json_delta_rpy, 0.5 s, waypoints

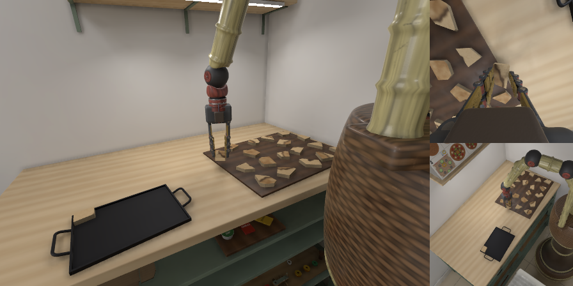R 488 365 71, 0 -1 -100, -3 100 -1, 37. Base. Camera -232 392 385, 93 -1 -36, -3 -100 -5

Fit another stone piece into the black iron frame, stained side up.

{"arm": {"position": {"x": -106.9, "y": 161.7, "z": 1.4}, "rotation": {"roll": 0.3, "pitch": 0.2, "yaw": -21.7}, "grip": 0.23}, "base": {"forward": 0.3, "left": -0.2, "turn_left": 0.0}}
